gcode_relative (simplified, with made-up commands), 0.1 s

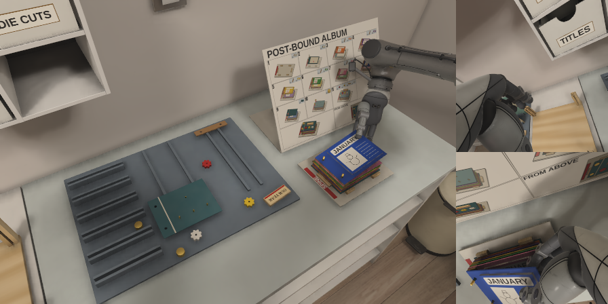R 351 -595 857, -19 96 -22, -4 -23 -97, 13, tips 16 35 134, 25 66 135, 6 62 133, -12 66 131. L 673 250 1166, 0 0 -100, -100 0 0, 104, tips 9 10 133, 25 -112 135, 7 -113 135, -11 -113 131. Base. Camera 280 118 1473, 40 -54 -74, -81 -59 0

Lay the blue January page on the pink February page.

T1 G91 G1 X0.0 Y0.0 Z0.0 A0.0 B0.0 C0.0 S18.1
